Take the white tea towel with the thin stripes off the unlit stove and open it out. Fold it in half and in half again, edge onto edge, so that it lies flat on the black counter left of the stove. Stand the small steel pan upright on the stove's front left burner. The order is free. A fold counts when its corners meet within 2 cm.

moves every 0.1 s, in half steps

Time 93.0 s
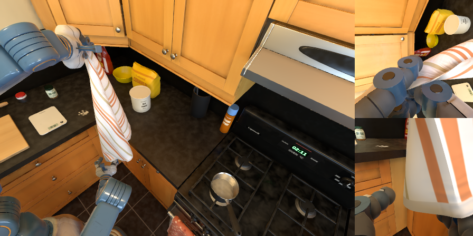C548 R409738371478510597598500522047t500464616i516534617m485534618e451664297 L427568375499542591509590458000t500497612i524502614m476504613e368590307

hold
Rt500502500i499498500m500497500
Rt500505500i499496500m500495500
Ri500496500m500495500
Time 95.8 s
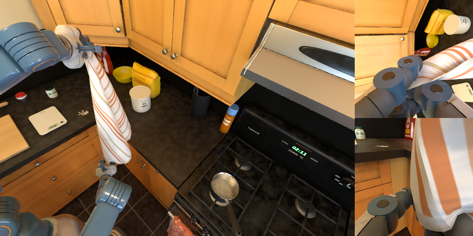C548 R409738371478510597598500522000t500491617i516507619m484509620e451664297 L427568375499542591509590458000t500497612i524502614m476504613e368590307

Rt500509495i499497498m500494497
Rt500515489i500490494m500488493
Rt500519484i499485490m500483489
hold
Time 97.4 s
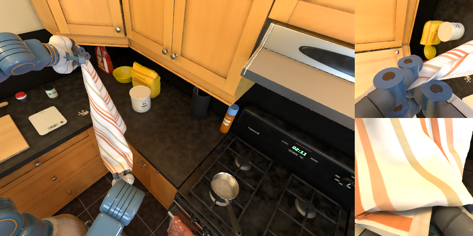C548 R443721347483525595594473523000t500501611i522502616m479500615e467633282 L416581386522545586493589455000t500497612i524502614m476504613e348588296

R577446451495500480500e526428437 L471536527498520501500
R573442453494500478500m506493496 L471536527498520501500
R571438454494500477500 L471536527499518503500
R568434457493500475500 L471536524499516503500
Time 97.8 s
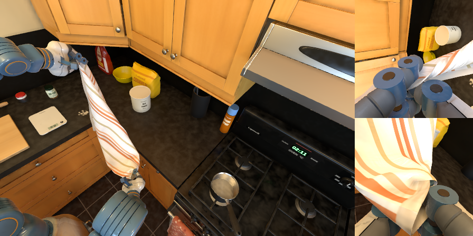C548 R460708336488531594588459525000t500501611i522502616m479500615e471616267 L409589392534547582486588456000t500497612i524502614m476504613e343588291

R566430461489502472500t500511492i494490494m506491495 L473536523499516503500
R565426464489502472500 L476536524499516503500
R563422464491502471500i493489493 L474536525498516501500
R562420467491502471500t500510492i493487491m505493495 L474536525498516501500
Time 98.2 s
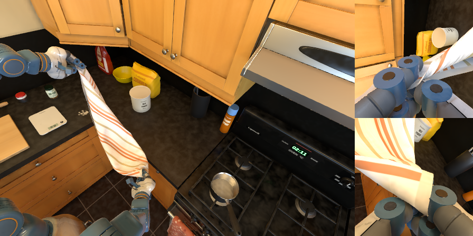C548 R474692328497540592577443527000t500503611i522502616m480497613e467600248 L404598397543548577479588457000t500497612i524502614m476504613e341589291

R556418470489502472500 L474536525499516503500
R555416472490504474500 L476536524501516502500
R555414472492504473500 L476538524501514502500
R555414472491502471500 L474540525499514503500
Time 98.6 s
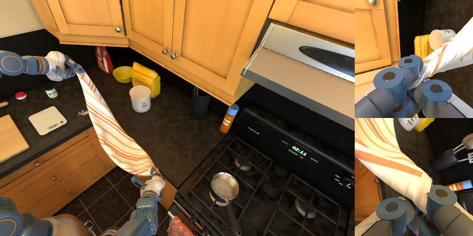C548 R487674322508546589564430530000t500504611i523500615m480496613e461591227 L398606403550549571473587459000t500497611i524502614m476504613e340589294

R555416472490502474500 L475538527499516503500
R554418473490502474500 L475536527500516500500
R546428476492502477500 L479532521500512500500
R537442481493502481500 L482524517501510502500
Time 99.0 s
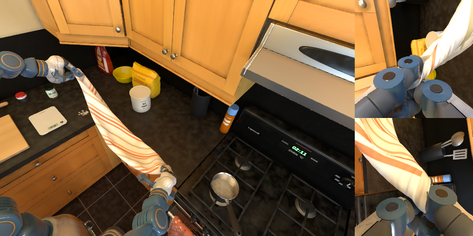C548 R498656316518549585550421535000t500504610i523500615m480496613e457589211 L393614409557549565469587462000t500497611i524502614m476504613e341590298

R534448482494500483500 L485522516501510502500
R533450485495500485500 L485522516500508500500
R531452486495502485500 L485524516500508500500
R530452484495502485500 L484522514500508500500
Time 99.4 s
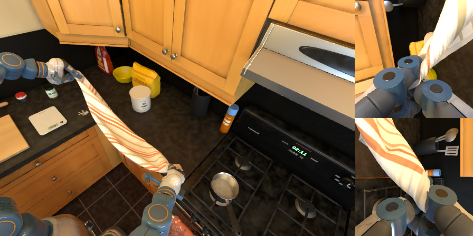C548 R506645312525550583540417538000t500504610i523500615m480496613e455589205 L390619412561550561465587465000t500497611i524502614m476504613e344591303

R526458484493502485500 L486518513501508502500
R521468488495502489500 L489514509501506502500
R515482493497500495500 L494508505
R506494495499500498500
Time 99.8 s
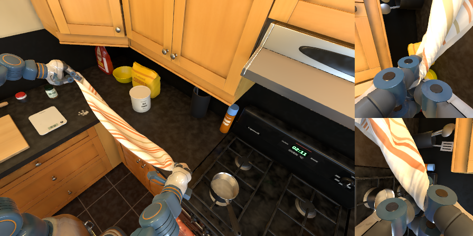C548 R510638310530550581534415540000t500504610i523500615m480496613e455589203 L387622415564550559463587466000t500497611i524502614m476504613e346592306

R501498497
hold
hold
hold
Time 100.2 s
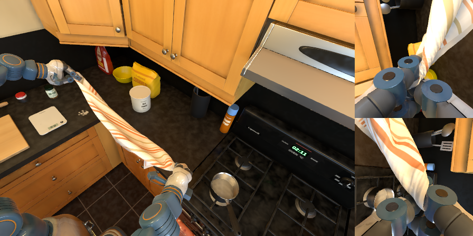C548 R510638310530550581534415540000t500504610i523500615m480496613e454589202 L387622415563550559463587466000t500497611i524502614m476504613e346591306

L500500500
L503500501
hold
L500500500
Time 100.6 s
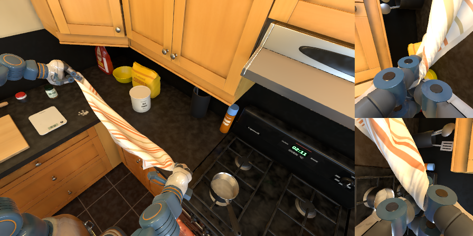C548 R510638310530550581534415540000t500504610i523500615m480496613e454589202 L388623415563550559463587466000t500497611i524502614m476504613e346592306

hold
hold
hold
hold
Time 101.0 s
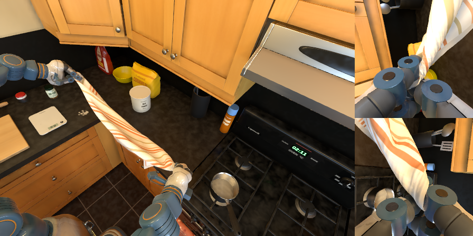C548 R510638310530550581534415540000t500504610i523500615m480496613e454589202 L387623415563550559463587466000t500497611i524502614m476504613e346592306

hold
hold
hold
hold
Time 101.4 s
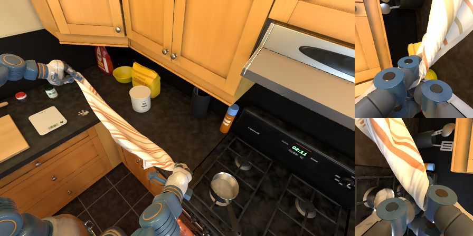C548 R510638310530550581534415540000t500504610i523500615m480496613e454589202 L387623415563550559463587466000t500497611i524502614m476504613e346592306

hold
hold
hold
hold
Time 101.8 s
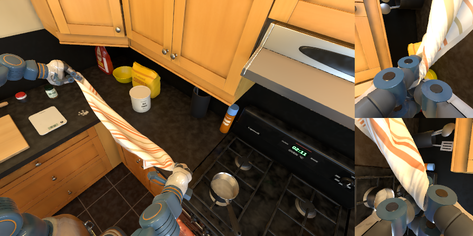C548 R510638310530550581534415540000t500504610i523500615m480496613e454589202 L387623415563550559463587466000t500497611i524502614m476504613e346592306

hold
hold
hold
hold
R502520508499500498500 L504506505
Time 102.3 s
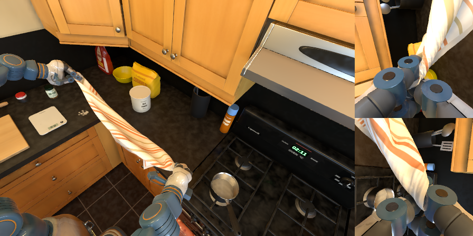C548 R510638310530550581534415540000t500504610i523500615m480496613e454589202 L387623415563550559463587466000t500497611i524502614m476504613e346592306

R502542514497500499500 L509514511
R502552519496500500500 L514518516498498501500
R503552521 L514518516498496501500
R502550519497500497500e526508528 L512516512
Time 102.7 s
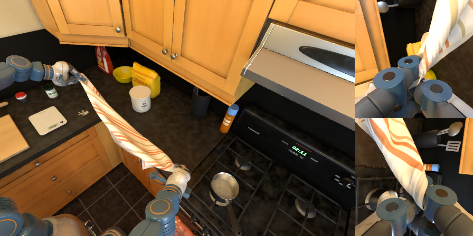C548 R511648314531552580533415542000t500504610i523500615m480496613e457589209 L390626418562551560463586465000t500497611i524502614m476504613e348592309

R501542513e529510515 L510514507502498499500
R503530507e526510508 L507508506
R501522506498500501500e514506511 L504506505500498500500
R499522507e504502518 L503506505
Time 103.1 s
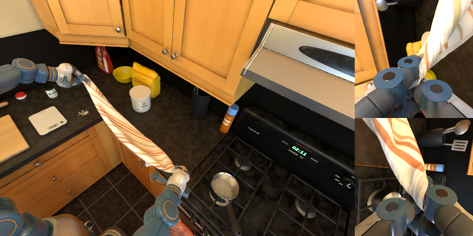C548 R512656316531553579533416543000t500504610i523500615m480496613e462591212 L392629419562550561464587465000t500497611i524502614m476504613e349593310

R498520510499500498500e499498522 L504506505
R502520508 L505508506
R503520505 L505508506500498500500
R502530510497502499500 L508508507
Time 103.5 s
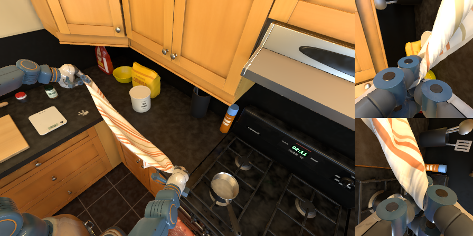C548 R512660318531553579532416544000t500504610i523500615m480496613e463591218 L393630421561550561464586465000t500497611i524502614m476504613e350593312

R503554521496502500500e495502566 L513516514500498500500
R505574531495500498500e492508596 L519524522500496500500
R510580537495502498500e490516608 L524530529500496500500
R516576539495502498500e491526610 L526526528500496500500
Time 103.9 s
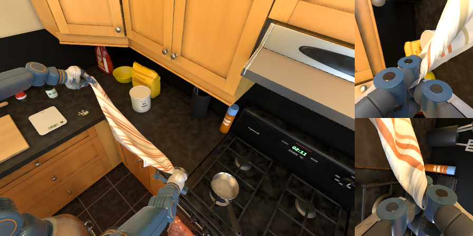C548 R513675324533556576532418547000t500504610i523500615m480496613e461593236 L397635426560550563465586464000t500497611i524502614m476504613e354595316

R518568540495502498500e497534598 L525524526500494500500
R520560544493500499500e506538581 L526520528
R523552545491500500500e516540563 L526518528500496500500
R525546546491500500500e523540549 L527518529500496500500
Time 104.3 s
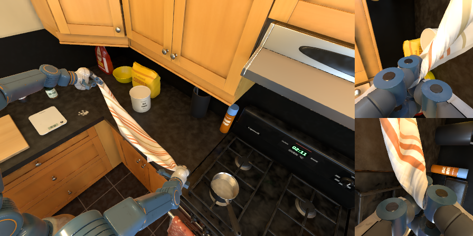C548 R517689334533560573532420551000t500504610i523500615m480496613e462601255 L403640432557551564466586462000t500497611i524502614m476504613e359598322

R528540547492500502500 L529516529502496499500
R531536548494500501500 L529516529502496499500
R532532549493500499500 L529514529500496500500
R531532552491500500500 L528514531500496500500
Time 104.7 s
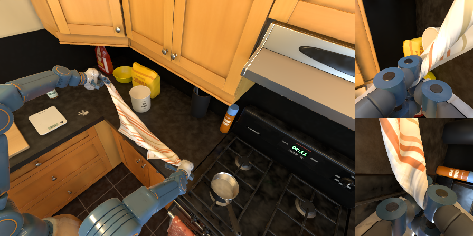C548 R523697344533564570532423555000t500504610i523500615m480496613e470611263 L409644438556550566468587462000t500497611i524502614m476504613e365602328

R531532552492500502500 L529514530500496500500
R532532551494500501500 L529514530500496500500
R534528550494500501500e584586486 L531512530500496500500
R534526546494500501500e562586496 L527512529
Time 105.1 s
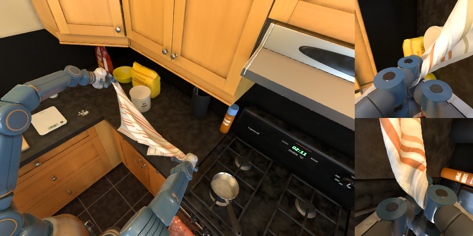C548 R531705357533569565532427560000t500504610i523500615m480496613e487627262 L416648446553550568469586460000t500497611i524502614m476504613e372608334

R524522537494500501500 L520510524502498499500
R514514526 L512508516
R506504513 L505502506499498498500
R501500502
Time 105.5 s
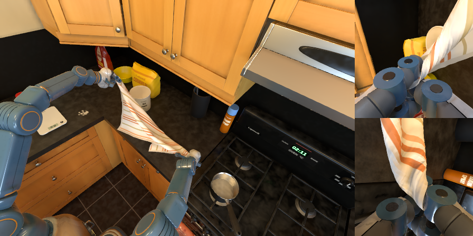C548 R535709363533571563533429563000t500504610i523500615m480496613e491639263 L420650450553550569470587460000t500497611i524502614m476504613e376612337

hold
hold
hold
hold
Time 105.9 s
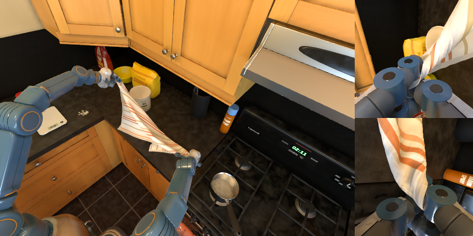C548 R535709363533571563533429563000t500504610i523500615m480496613e491639264 L420649450553550569470587460000t500497611i524502614m476504613e376612337

hold
L497496499
hold
hold
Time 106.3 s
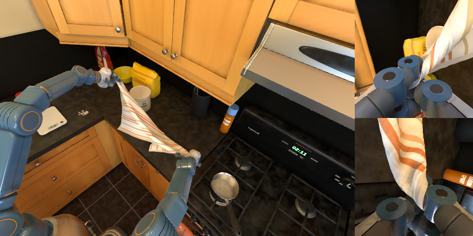C548 R535709363533571563533429563000t500504610i523500615m480496613e491638264 L420649450553550569470587460000t500497611i524502614m476504613e376612337

hold
hold
hold
hold
R491478489 L490476487
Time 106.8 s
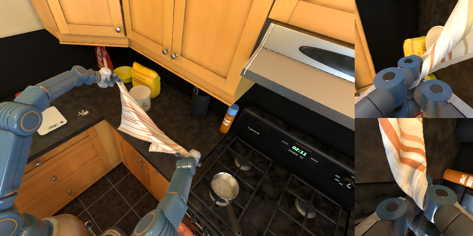C548 R535709363533571563533429563000t500504610i523500615m480496613e491638264 L419649450553550569470586460000t500497611i524502614m476504613e376612337

R478456477 L480452476
R470438468 L470432468
R465434463 L463428462
R460442457 L459436455
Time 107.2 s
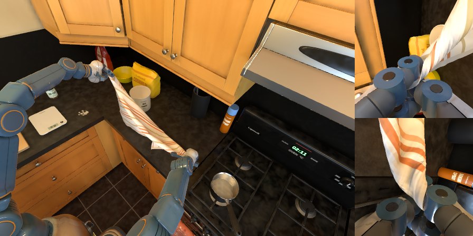C548 R529696356533570563533429562000t500504610i523500615m480496613e488625257 L413635442553550569470587460000t500497611i524502614m476504613e371605330

R455458450 L455452450
R458482456 L459478455
R465502463 L465502463
R471512471 L473514471
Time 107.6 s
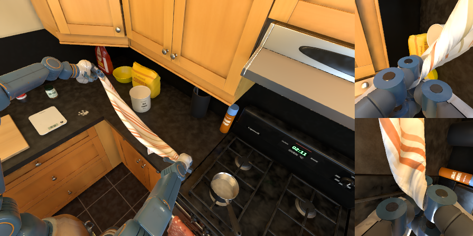C548 R521692347533570563532429562000t500504610i523500615m480496613e480612253 L405631434553550569470587460000t500497611i524502614m476504613e363597321

R473516471498500501500 L474514472
R472522467e498490486 L471518471
R473524471e541510459 L474524472
R480524472e551518457 L479526474
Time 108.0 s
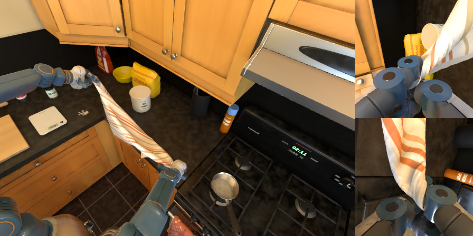C548 R514697340533571563533429563000t500504610i523499615m480496613e479610250 L399636427553550569470587460000t500497611i524502614m476504613e356594316

R484528479 L483534477
R486546489 L485554487
R492562497 L491572495
R502570504 L504578505
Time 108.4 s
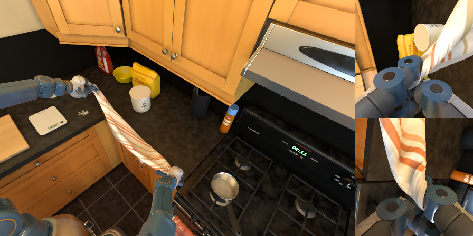C548 R512709338533571563533429563000t500504610i523499615m480496613e488617247 L396649425553550569470587460000t500497611i524502614m476504613e354595315

R512570512 L512576512
R520564519 L518572520
R526554528 L524562529
R534542540 L535546539e537532547
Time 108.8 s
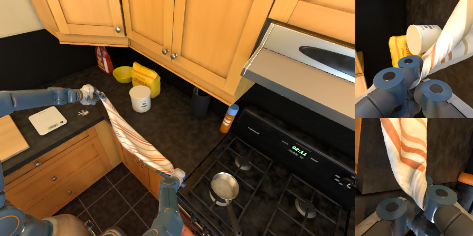C548 R517722343532571563533430563000t500504610i523499615m480496613e494629252 L401664430553550569470586460000t500497611i524502614m476504613e357600324

R542530544 L542530544
R547520549 L547520549
R547514549 L545516550
R545512550 L545514550
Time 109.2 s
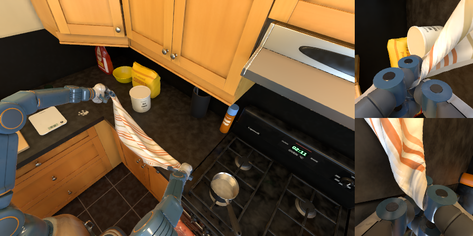C548 R528727354532571563533430563000t500504610i523499615m480496613e490637264 L412669441553550568470586460000t500497611i524502614m476504613e366608334

R544512548 L544512548
R539510542 L539510542
R528504533 L530508532
R515498517e473520532 L514502516
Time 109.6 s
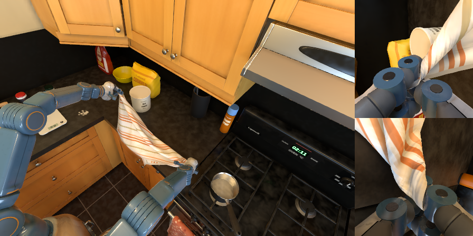C548 R535729363532571563533430563000t500504610i523499615m480496613e481644278 L420671450553550568470586460000t500497611i524502614m476504613e375617341

R504498505e488506512
Re498500501
hold
L500500500
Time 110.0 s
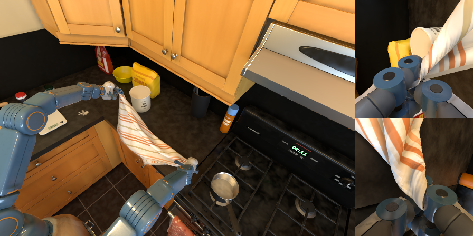C548 R535729363532571563533429563000t500504610i523499615m480496613e479645279 L419671450553550569470586460000t500497611i524502614m476504613e375617341

hold
R499498498
hold
hold
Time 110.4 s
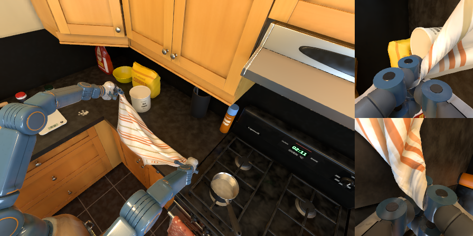C548 R535729363532571563533429563000t500504610i523499615m480496613e479645279 L420671450553550569470587460000t500497611i524502614m476504613e375617341

hold
hold
hold
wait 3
L512522503501498502500
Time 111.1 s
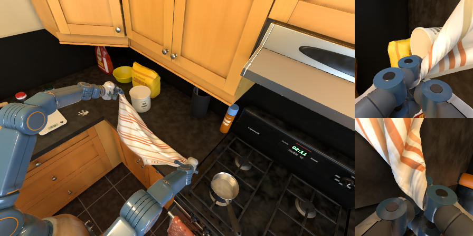C548 R535729363532571563533429563000t500504610i523499615m480496613e479645279 L420672450552550569470587460000t500497611i524502614m476504613e375617341

L525544506499498503500
L535562508496496502500
L540570510496494502500
L545572506496496502500
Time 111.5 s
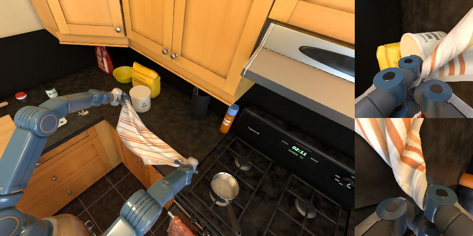C548 R535729363532571563533429563000t500504610i523499615m480496613e479645279 L427684452550552569470585457000t500497611i524502614m476504613e380625346

L543570502497496503500e542548514
L544570500497494503500e543548511
L549570497496494502500e536550512
L548568495496494502500e534550511
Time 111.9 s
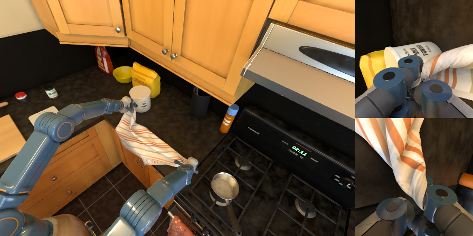C548 R535729363532571563533429563000t500504610i523499615m480496613e479645279 L438702452546556569470583453000t500497611i524502614m476504613e389636349

L547568492496494502500
L548566489496494502500
L548564489496496502500
L541552492499496503500
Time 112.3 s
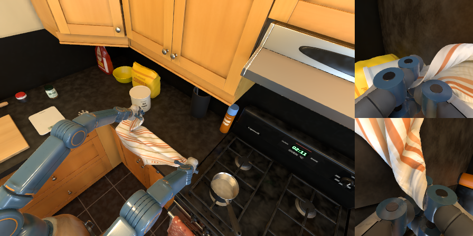C548 R535729363532571563533429563000t500504610i523499615m480496613e479645279 L449717450542558569470581450000t500497611i524502614m476504613e397647350

L526536495
L512516497498498501500
L502504499
hold
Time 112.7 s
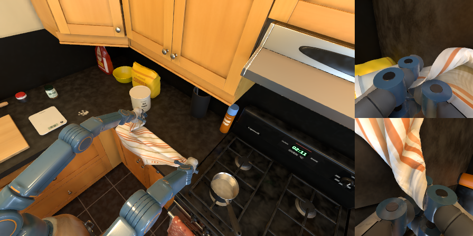C548 R535729363532571563533429563000t500504610i523499615m480496613e479645279 L452720449541559570470581449000t500497611i524502614m476504613e403653348

hold
hold
Lt500491492i494507496m506505497
Lt500504500i493495502m507493503
Lt500520504i492476505m507475506
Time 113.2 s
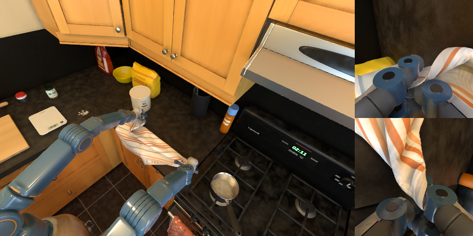C548 R535729363532571563533429563000t500504610i523499615m480496613e479645279 L452720450541559570470581449000t500498611i524503613m476504612e403653348

Lt500535505i493466505m506465505
Lt500535503i493468503m507465503
Li496478500m505478501
Lt500510500i498488500
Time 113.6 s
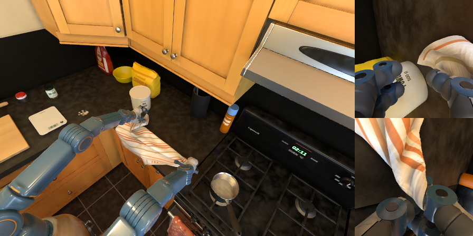C548 R535729363532571563533429563000t500504610i523499615m480496613e479645279 L452720450541559570470581449035t500530616i516474617m484473617e403653348

Li499495500
L497498497m500498500
L491492491
L484494485e442472522
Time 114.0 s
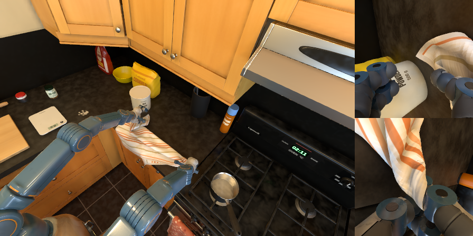C548 R536729363532571563533429563000t500504610i523499615m480496613e479645279 L451720449541559570470581449043t500534616i515469617m485468617e401651349

L485486483e419476529
L487478486e429480522
L479472474e427470514
L462464451
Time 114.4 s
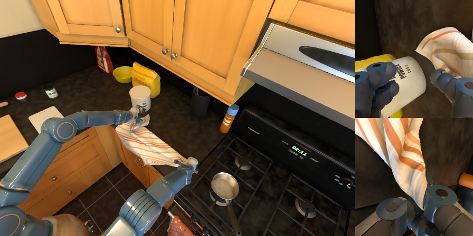C548 R535729363532571563533429563000t500504610i523499615m480496613e479645279 L448717446540559570470581449043t500534616i515469617m485468617e384645354

L441462439501502497500
L429476436506508495500
L423494438507512492500
L422504441509512491500
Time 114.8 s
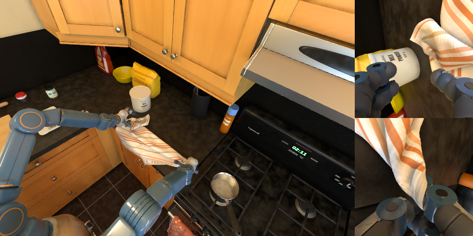C548 R535729363532571563533429563000t500504610i523499615m480496613e479645279 L432711431545555570470583454043t500534616i515469617m485468617e357638353

L420510440509510491500e370526485
L420512440509510491500e375532476
L418518441507512492500e382540469
L420526442507512492500
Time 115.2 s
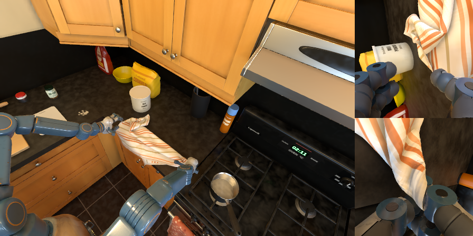C548 R535729363532571563533429563000t500504610i523499615m480496613e479645279 L415713419554547570471588463043t500534616i515469617m485468617e330644348

L432544452511512491500
L449572466514508487500
L465590481513506485500
L479596492514504487500
